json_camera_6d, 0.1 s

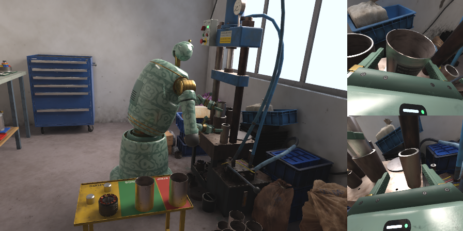R 330 99 1780, 88 6 48, 45 26 -85, 87. L 408 -57 1985, 92 37 -14, -25 26 -93, 108. Base. Camera 1141, 5 -96 -28
{"right": {"position": [0.330, 0.099, 1.780], "rotation": [0.172, -0.964, -0.202, 0.452, 0.259, -0.853], "gripper": 0.087}, "left": {"position": [0.408, -0.057, 1.985], "rotation": [0.312, -0.892, -0.327, -0.248, 0.256, -0.934], "gripper": 0.108}, "base": [0.000, 0.000, 0.000]}

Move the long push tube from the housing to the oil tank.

{"right": {"position": [0.289, 0.115, 1.810], "rotation": [0.051, -0.967, -0.248, 0.505, 0.239, -0.830], "gripper": 0.110}, "left": {"position": [0.408, -0.056, 1.986], "rotation": [0.314, -0.891, -0.327, -0.248, 0.255, -0.935], "gripper": 0.108}, "base": [0.000, 0.000, 0.000]}
